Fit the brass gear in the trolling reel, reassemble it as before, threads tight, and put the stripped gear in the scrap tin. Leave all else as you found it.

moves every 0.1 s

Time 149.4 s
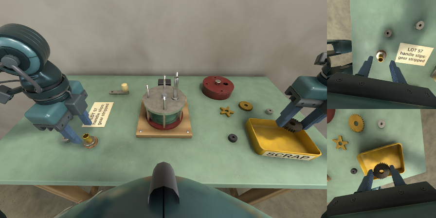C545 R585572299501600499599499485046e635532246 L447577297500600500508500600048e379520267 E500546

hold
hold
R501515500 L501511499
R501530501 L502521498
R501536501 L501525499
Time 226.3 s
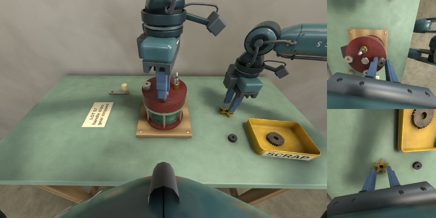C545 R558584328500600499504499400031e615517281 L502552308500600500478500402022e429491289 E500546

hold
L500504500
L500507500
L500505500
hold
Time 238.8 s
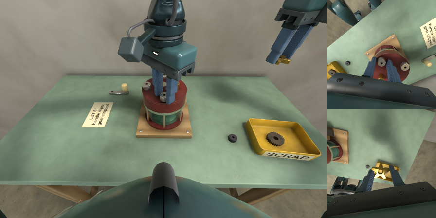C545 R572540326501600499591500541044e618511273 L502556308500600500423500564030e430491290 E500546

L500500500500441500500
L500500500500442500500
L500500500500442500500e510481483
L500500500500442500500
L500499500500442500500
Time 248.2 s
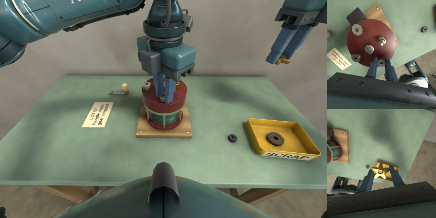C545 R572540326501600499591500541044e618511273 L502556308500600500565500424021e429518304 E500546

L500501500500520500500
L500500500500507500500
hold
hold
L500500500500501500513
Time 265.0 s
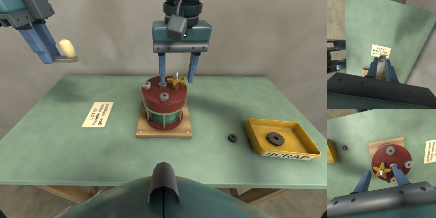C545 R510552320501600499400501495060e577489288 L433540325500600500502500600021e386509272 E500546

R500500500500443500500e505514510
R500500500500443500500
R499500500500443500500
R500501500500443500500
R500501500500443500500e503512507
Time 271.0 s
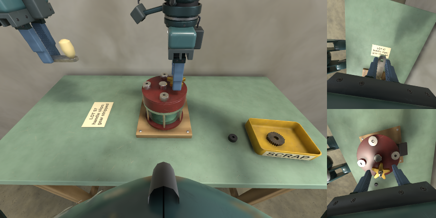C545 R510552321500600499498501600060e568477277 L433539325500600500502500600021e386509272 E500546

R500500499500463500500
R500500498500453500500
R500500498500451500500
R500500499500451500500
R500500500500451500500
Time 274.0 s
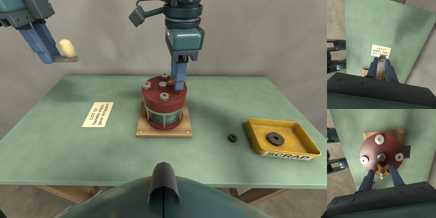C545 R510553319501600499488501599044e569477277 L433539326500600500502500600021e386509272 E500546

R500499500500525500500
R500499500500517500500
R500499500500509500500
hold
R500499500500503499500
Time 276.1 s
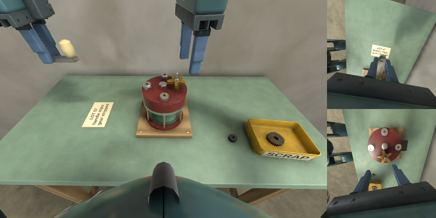C545 R518539316501600499472501596060e577477274 L433540325500600500502500600021e386509272 E500546

R537502484500446500500 L500500500
R538507483500444500500
R537513484500443500500 L510494499
R536517485499444499500e540527496 L523486498e514486507
R534522486499444499500e536528495 L539485497e522476509
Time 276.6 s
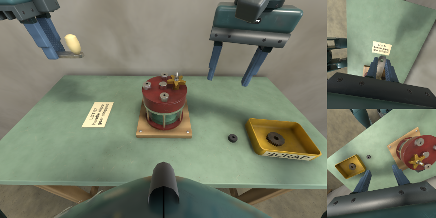C545 R538545308501600499402501522060e602489272 L440536325500600500502500600021e389506274 E500546

R530526487500444500500e534530495 L551488497e529475514
R527530488500444500500e530532496 L558492496e533480518
R523533490500444500500e526532496 L560496496e536484519
R519536492499444500500e521530497 L560498496e539486519
R515538493499444500500e517528498 L560499496e541487518
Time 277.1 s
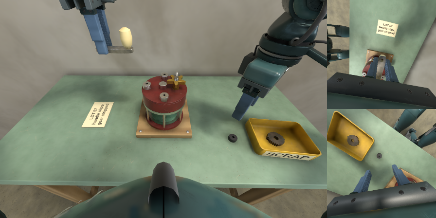C545 R550561302500600499427500432060e618507270 L469533323499600500502500600021e408495283 E500546

R511540495500443500500e513526500 L559501495e543489516
R508539497500444500500e510524501 L559503495e545492514
R505533498500453500500e506519503 L559506496500499499500e547495512
R502527499500464500500e503514503 L558509496e548497511
R500519500500478500500 L549513496
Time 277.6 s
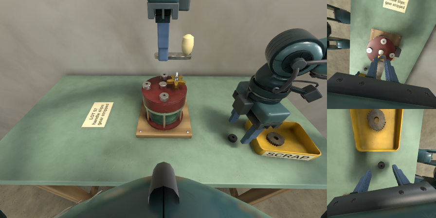C545 R554581300501600499515499401060e623518271 L504536320499600500501500600021e434491291 E500546

R500512500 L536516497
R500506499 L519516499
L506514500
L500508500
L499503500
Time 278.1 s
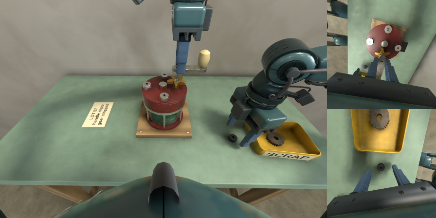C545 R554583300501600499518499402060e623520271 L512543320500600500502500600021e441494294 E500546

hold
hold
L500504500
L500507501
L500505501
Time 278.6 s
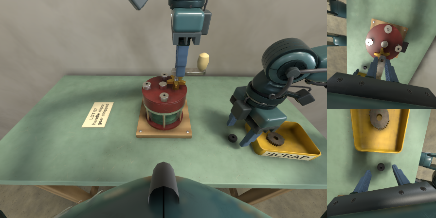C545 R554583300501600499517499402060e623520271 L512545320500600500502500600021e441494294 E500546

hold
hold
L500504500
L500507500
L500505500
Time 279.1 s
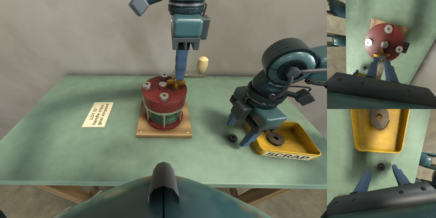C545 R554583300501600499517499402060e623520271 L512547320500600500502500600021e441495295 E500546

hold
L500500500
hold
R500502501500500500472
R499509501 L500503500
R499517501 L500505500
R500516501 L500504500
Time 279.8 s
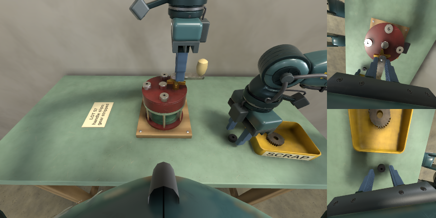C545 R554587300501600499517499402037e623521273 L512549320500600500502500600021e441496295 E500546

R500511500
hold
R500502500
R500500500
hold
hold
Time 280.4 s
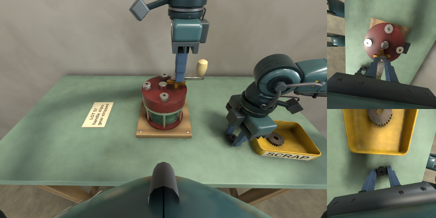C545 R554590300500600499517499402032e622523273 L512549320500600500502500600021e441496295 E500546

hold
R500500500500500500468 L500501500500500500513
hold
hold
hold
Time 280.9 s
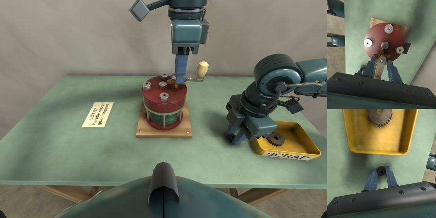C545 R554590300500600499517499402024e622523273 L512549320500600500502500600034e441496295 E500546

hold
hold
L500492500
L500478500
L492470500
L478471500
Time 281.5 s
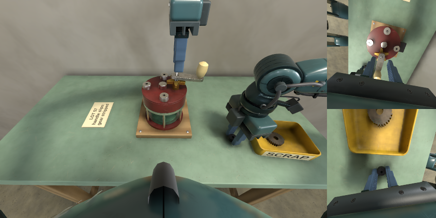C545 R554590300500600499517499402024e622523273 L509539320500600500502500600034e440493293 E500546

R500497500 L462477500e470491489
R500491500 L450484500e458495487
R499477501500494500500 L443489500e452500487
R498458502500483500500 L440493500e452505486
R496444502500470500500 L440495500e453508484
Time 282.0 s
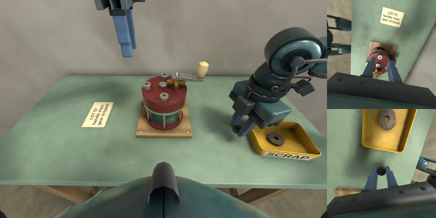C545 R553576301500600499535499406024e622519272 L480532320500600500502500600034e417492286 E500546

R492439503500459500500 L440497500e456511482
R487439506500453500500 L441499500e459513481
R481440508500451499500 L441501500e461515480
R475443511500450499500 L440502500e464516479
R468447514499450500500 L441504500e467518478
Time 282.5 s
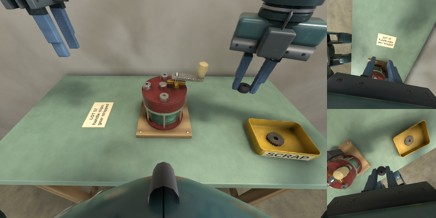C545 R543544306501600499595499470024e613506277 L447532320500600500501500600034e394500275 E500546

R461455517499451500500 L450507501e474517481
R453464521500451500500e451477525 L463510501
R447480524500450500500e447482524 L478508500
R444497525501450500500e446495527 L491504500
R453514522501456500500e457509526 L499501500
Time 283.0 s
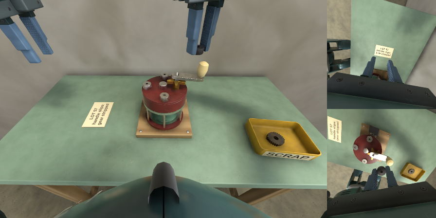C545 R516531317501600499581500559024e586497291 L433536320500600500501500600034e385507268 E500546

R468528515500465501500e475517521
R483531508500477501500
R494523503501490500500
R499513501
R501505500500500500500
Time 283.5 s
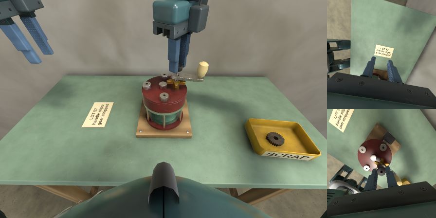C545 R510543320501600500561500579024e579504298 L433536320500600500501500600034e385506268 E500546

hold
R500500500
hold
R500503500
R499507500
R499507500
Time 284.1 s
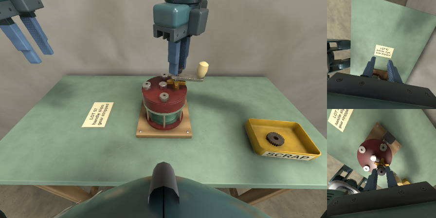C545 R510544320501600499561500579024e580505298 L433536320500600500501500600034e385506268 E500546

R500504500
hold
hold
R500501500
R500502500500504500500
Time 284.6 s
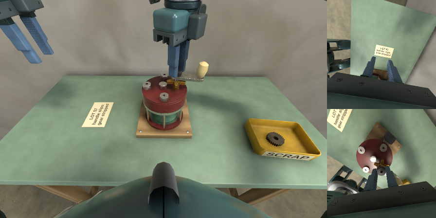C545 R510546320501600499562500578024e580505298 L433536320500600500501500600034e385506268 E500546

R500502500500525500500
R500502500500547500500e500489494
R500502500500557500500
R500502500500559500500
R500502500500558500500e499485491
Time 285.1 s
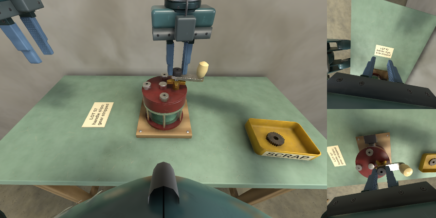C545 R510546320501600499600499510024e580501295 L433536320500600500501500600034e385506268 E500546

R499502500500558500500
R499502500500559500500
R499502500500559500500e497485490
R500502500500559500500
R500502500500559500500
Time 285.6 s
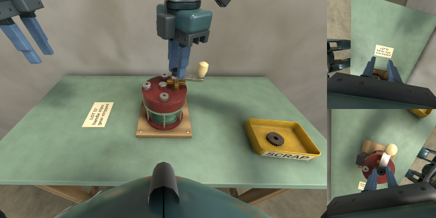C545 R510546320501600499543499410024e579492290 L433536320500600500501500600034e385506268 E500546

R500502501500559500500e493484488
R499502501500559500500
R500502501500559499500
R500502501500558500500e490483486
R500502501501559500500
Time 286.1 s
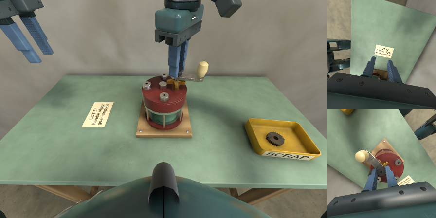C545 R510546320500600499438499421024e575484283 L433536320500600500501500600034e385506268 E500546

R500502501500559499500
R500502501500558499500
R500502501501558500500
R500501501501559500500e491491490
R500501501500559499500e497498498
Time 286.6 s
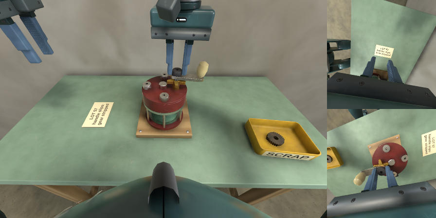C545 R510546320501600499402501521024e569477276 L433536320500600500501500600034e385506268 E500546

R500501501500559500500e500501501
R501501501500558500500e500500500
R501501501500558500500e499499499
R501501501500559500500e501500501
R501501500500559499500
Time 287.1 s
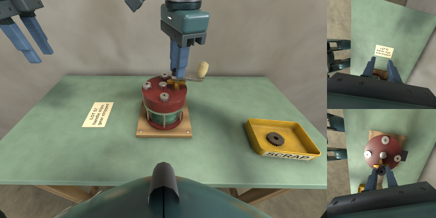C545 R510546320500600499476501597024e569477276 L433536320500600500501500600034e385506268 E500546

R501501500500554499500
R501501501500534500500
hold
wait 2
R500500500500500500500
hold
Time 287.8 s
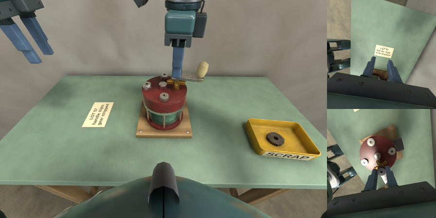C545 R510546320500600499517501598024e566474273 L433536320500600500501500600034e385506268 E500546

hold
hold
R500501500500475499510
R500501501500450499508
R500501501500442500500
R500500500500442501500
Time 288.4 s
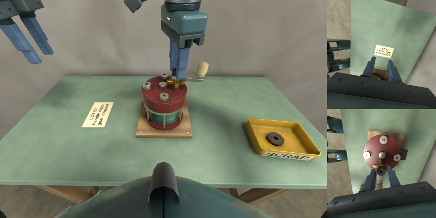C545 R510546320501600499459501591032e571478278 L433536320500600500501500600034e385506268 E500546

R500500499500442500500
R500500500500442500500e509514514
R499500500500442500500
R499500500500441500500
R500500500500441500500
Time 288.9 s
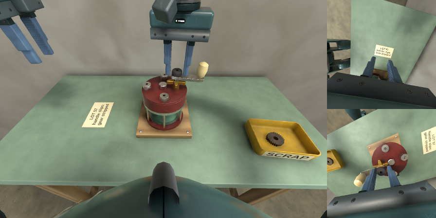C545 R510546320501600499401501515032e577487286 L433536320500600500501500600034e385506268 E500546

R500500500500442500500e505514511
R500500500500442500500
R500500500500441500500
R500501500500442500500
R500501500500442500500e502513509
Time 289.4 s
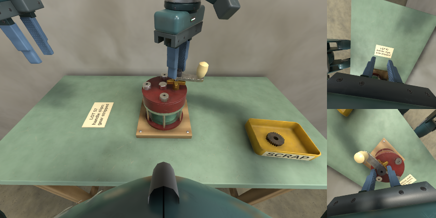C545 R510546320500600500443500418032e579496292 L433536320500600500501500600034e385506268 E500546

R500500500500442499500
R500499500500442500500
R500500500499442500500
R500501500499441500500e500512507
R500501499500441500500
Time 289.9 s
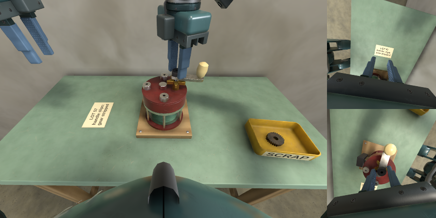C545 R510546320500600499558499418032e580503297 L433536320500600500501500600034e385506268 E500546

R500500500500442500500
R500500500500442500500
R499500500500441500500e499504502
R500500500500441500500e499498499
R500499500500442500500
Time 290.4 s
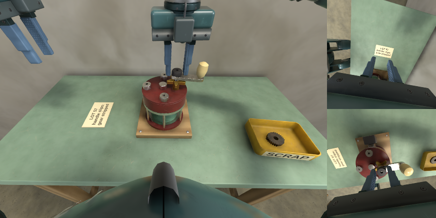C545 R510546320500600499599500516032e580507299 L433536320500600500501500600034e385506268 E500546

R500500500500442500500
R500500500500446500500e498509505
R500500500500466500500
hold
R500501500500498500500
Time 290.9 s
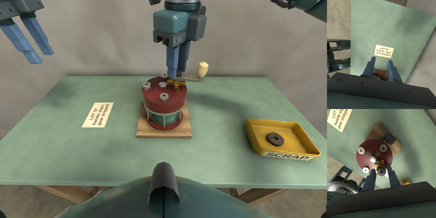C545 R510546320500600499562500579032e579511301 L433536320500600500501500600034e385507268 E500546

hold
hold
R500499500500525500468
R500499499500550500500e502479490
R500500499500558500500
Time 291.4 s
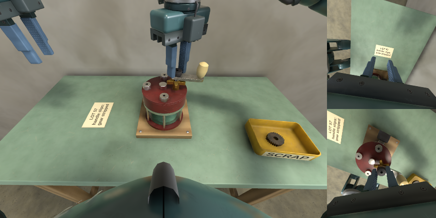C545 R510546320500600499586500551024e580508299 L433536320500600500501500600034e385507268 E500546

R500500499500558500500e500482490
R500500499500558500500
R500500499500559500500
R500500499500559500500e498485492
R499500499500558500500
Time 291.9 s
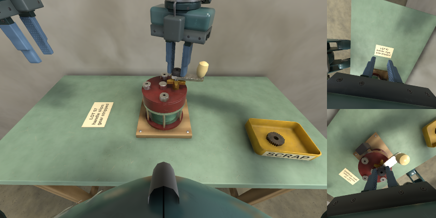C545 R510546320501600500584499446024e580499294 L433536320500600500501500600034e385506268 E500546

R499500499500558500500
R499500499500559500500e496485490
R499500500500559500500
R499500500500558500500
R499499500500558500500
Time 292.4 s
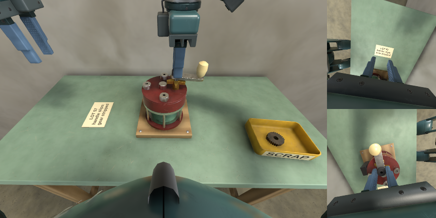C545 R510546320501600499489499401024e578491289 L433536320500600500501500600034e385506268 E500546

R499499500500558500500
R499499500500558500500
R499499500501559500500
R499499501501559500500e491483486
R499499501500558500500
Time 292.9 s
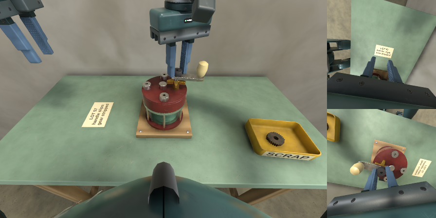C545 R510546320501600499406500467024e575484283 L433536320500600500501500600034e385506268 E500546

R499499501500558500500
R500499501501558500500e486483483
R500499501501559499500
R500499501500559499500e493493492
R500499501500558500500e500500500
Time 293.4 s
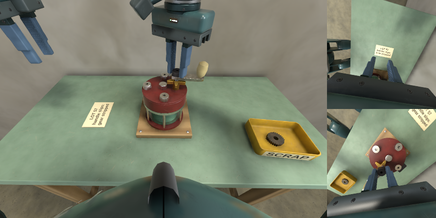C545 R510546320501600499428501570024e569477276 L433536320500600500501500600034e385506268 E500546

R501499501500558500500e501501501
R501499501500559499500e497497497
R501499501500555499500
R501499500500534500500
hold
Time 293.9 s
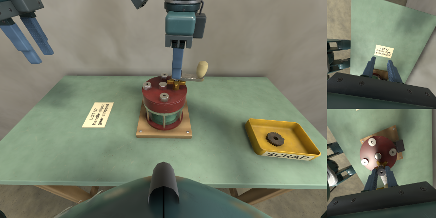C545 R510547320500600499516501599024e567475274 L433536320500600500501500600034e385506268 E500546

hold
R501499500500500499500
hold
hold
R501499500500475500510
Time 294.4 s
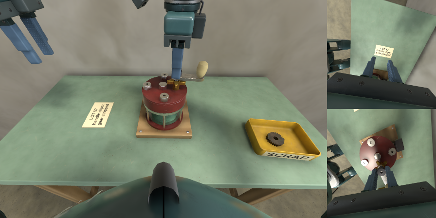C545 R510547320501600499517501599024e567475274 L433536320500600500501500600034e385506268 E500546

R501499500500450500508
R500500500500442500500
R500500500500442500500
R500500500500442500500
R500500500500442500500e508514513
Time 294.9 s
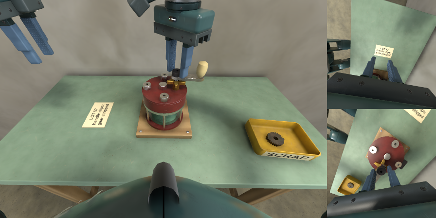C545 R510546320500600499424501565032e575483283 L433536320500600500501500600034e385507268 E500546

R500501500500442500500
R500500499500442500500
R500500499500441500500
R500500500500441500500
R499501500500442500500e503513510
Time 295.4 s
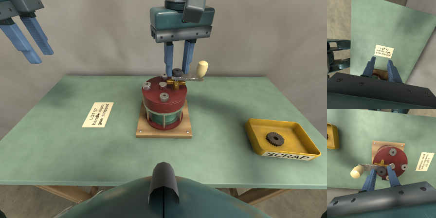C545 R510546320501600499408500460032e579492290 L433536320500600500501500600034e385506268 E500546

R499501500500442500500
R500500500500442500500
R500500500500442500500
R500500500500441500500e501513508
R500500500500442500500
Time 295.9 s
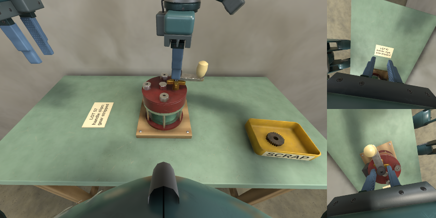C545 R510546320501600500495500400032e580499295 L433536320500600500501500600034e385506268 E500546

R500500500500442500500
R500501500499442500500
R500500500499442499500e499511506
R500500500500441500500
R500500500500441500500
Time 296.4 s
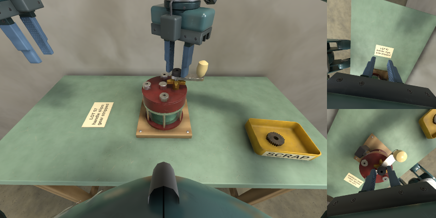C545 R510546320501600499587499451032e580507299 L433536320500600500501500600034e385506268 E500546

R500500500500442500500e500502501
R499500500500442500500e500498499
R500499500500441500500e500498499
R500500500500441500500e500500500
R500500500500446500500
